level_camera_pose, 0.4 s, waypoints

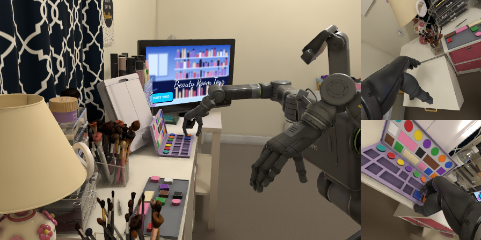R 67 529 1624, 0 100 0, -100 0 10, 22, tips 15 21 124, 15 72 126, 6 43 74, -10 41 66, -22 39 60. L 226 340 726, 0 100 0, 97 0 24, 96, tips 15 12 123, 21 -106 124, 4 -106 125, -13 -107 122, -28 -104 102. Camera 568, 1 28 96, 100 -3 0
R517632656500600500400500510022t500500500i500500500m500500500r500500500l500500500 L557585432500600500597500524096t500500500i500500500m500500500r500500500l500500500

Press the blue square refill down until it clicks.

R519637656500600500400500510021l501500499 L557585431500600500597500524096
